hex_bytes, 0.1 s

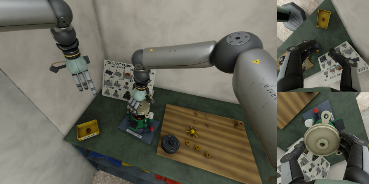R 13 553 435, -1 100 -1, -76 -2 -66, 96, tips 0 -59 145, 23 50 147, 0 55 147, -23 50 146. L -259 392 445, 0 100 0, -51 0 86, 35, tips 0 27 145, 23 -26 146, 0 -26 146, -23 -103 129. Base. Head -1 45. Camera 1617, 0 71 70, 100 0 0

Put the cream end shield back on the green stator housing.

7F681782A8008008005A4800800800800800800800800800800800800800800800800800800B8B800800800800800800800800800800800800800800800800800
